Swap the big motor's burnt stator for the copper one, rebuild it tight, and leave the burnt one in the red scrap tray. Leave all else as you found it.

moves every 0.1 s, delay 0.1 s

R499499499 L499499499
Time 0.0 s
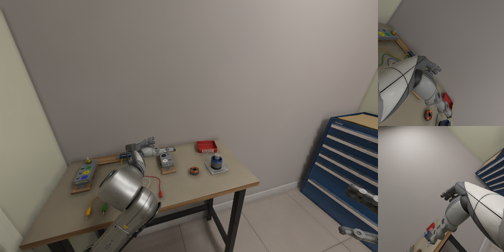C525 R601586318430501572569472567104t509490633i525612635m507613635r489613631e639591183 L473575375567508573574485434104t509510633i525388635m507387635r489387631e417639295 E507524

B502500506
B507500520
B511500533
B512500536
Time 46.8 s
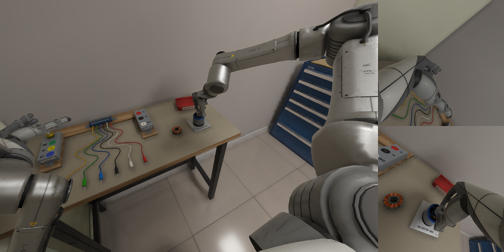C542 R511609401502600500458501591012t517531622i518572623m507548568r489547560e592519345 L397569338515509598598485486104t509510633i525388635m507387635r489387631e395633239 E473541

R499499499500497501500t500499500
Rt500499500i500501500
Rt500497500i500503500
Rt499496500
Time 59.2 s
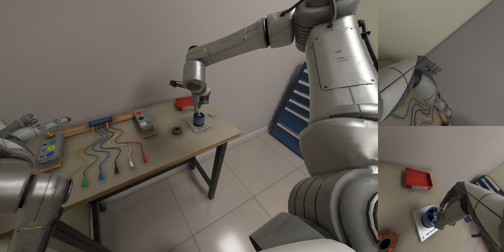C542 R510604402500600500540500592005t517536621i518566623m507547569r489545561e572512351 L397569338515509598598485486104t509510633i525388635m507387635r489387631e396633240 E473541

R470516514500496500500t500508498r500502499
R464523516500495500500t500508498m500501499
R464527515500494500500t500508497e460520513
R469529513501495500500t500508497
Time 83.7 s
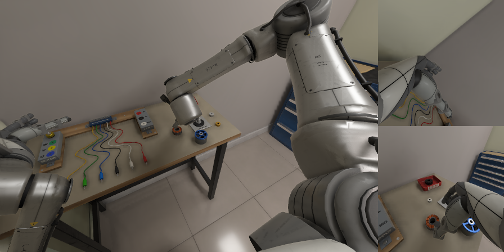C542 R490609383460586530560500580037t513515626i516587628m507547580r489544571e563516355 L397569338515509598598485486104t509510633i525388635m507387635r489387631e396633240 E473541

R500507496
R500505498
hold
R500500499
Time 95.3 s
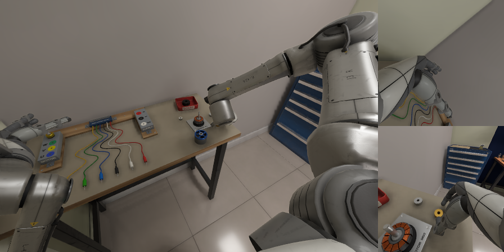C542 R536623399474587543585500552021t515525622i517576624m506547580r489543572e589524349 L397569338515509598598485486104t509510633i525388635m507387635r489387631e396633240 E473541

R499506500t501505500i501495500
R499503499
Rt501504500i501495500
Rt501504500i500496500
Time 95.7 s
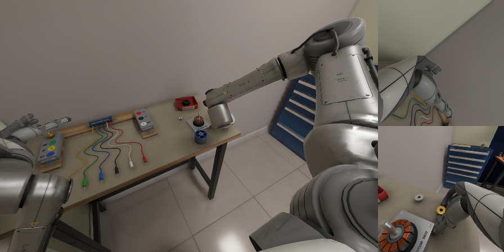C542 R535627400474587543585500552015t516528622i518572624m506547580r489543572e587527351 L397569338515509598598485486104t509510633i525388635m507387635r489387631e396633239 E473541

R500499499t501504500
Ri500496498m500500499r500500499
Rt500507498i501492496m500500497r500500497
Rt500508498i501490496m500500496
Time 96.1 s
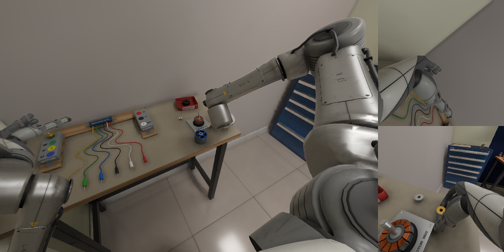C542 R535627400474587543585500552011t517531622i518570624m506547580r489543571e587527351 L397569338515509598598485486104t509510633i525388635m507387635r489387631e396633239 E473541

Rt500504499i501495499r500500497
Rt500505499i501495499m500500497r500500497
R500498499t500505499m500500497r500500497
R500492499t500505499m500500497r500500497
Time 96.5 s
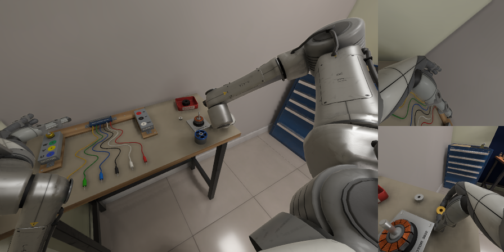C542 R535627400474587543585500552010t517531622i518568623m507547575r489543567e587527351 L397569338515509598598485486104t509510633i525388635m507387635r489387631e396633239 E473541

R499484499t500505499m500500497r500501497e501490497
R495474499500499500500
R490467499500498500500t500506498m500500497r500501497
R479466500500496500500t500507498i501494498m500500497
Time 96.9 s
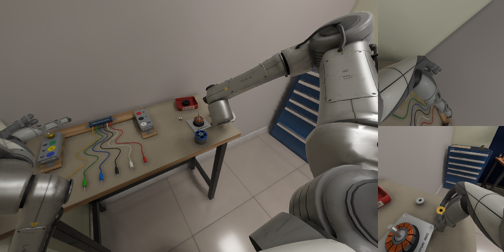C542 R535622400474587543585500553010t517531622i518568623m507547572r489544564e588523349 L397569338515509598598485486104t509510633i525388635m507387635r489387631e396633239 E473541

R468468501500494500500t500508498i501493497m500501497r500501498
R461472502500493500500t500509498i501491497
R461476502500492500500t500510497i501490496m500502499r500501499e478489505
R468483501501493500500t501511497i502489496r500501499e482490504
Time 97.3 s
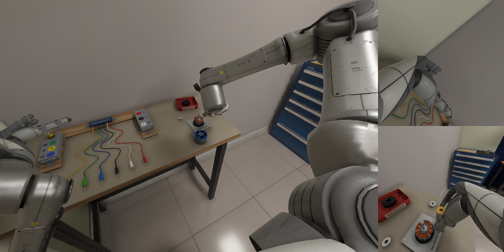C542 R522608401471587540581500559010t517532622i518568623m507548568r489545561e585517349 L397569338515509598598485486104t509510633i525388635m507387635r489387631e396634239 E473541

R477490500501495500500t501510497i502490496
R487498500500497501500t500509497
R495505500t500509497i501491496
R499506499t500509498
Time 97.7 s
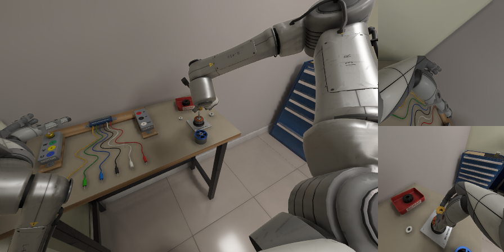C542 R511604401467587538576500565011t517532622i519568624m507549568r489546560e579514350 L397569338515509598598485486104t509510633i525388635m507387635r489387631e396633240 E473541

R499504499t500509497
R500502498t500509497
Rt500509497
Rt500509497
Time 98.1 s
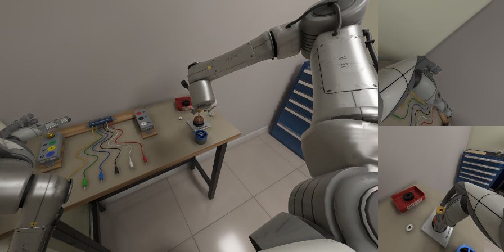C542 R511606401467587538575500566011t517532622i518568623m507549568r489546560e578516351 L397569338515509598598485486104t509510633i525388635m507387635r489387631e396633239 E473541

Rt500510497i502490496
Rt500510497
R500500499t500510497
R501501499t500510498
R501502499t500510498
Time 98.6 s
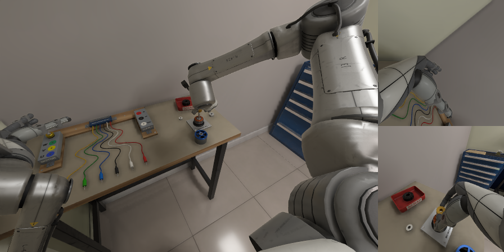C542 R511606401467587538575500566011t517532621i518568623m507549568r489546560e578516351 L397569338515509598598485486104t509510633i525388635m507387635r489387631e396633239 E473541

R500503499t500510497
R500504499t500510497
R500504499t500506498i501494498
R500504499t499503499i500497499
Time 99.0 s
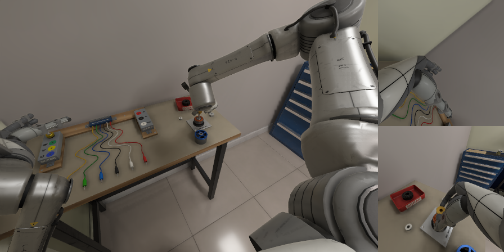C542 R511608402467587538575500566011t517532622i519568623m507549568r489546560e577517352 L397569338515509598598485486104t509510633i525388635m507387635r489387631e396633239 E473541

R500504499t499503499m500499501r500500501
R500504499t499504499m500499502
R500504498t500504499i501496498
R500504498t500505499
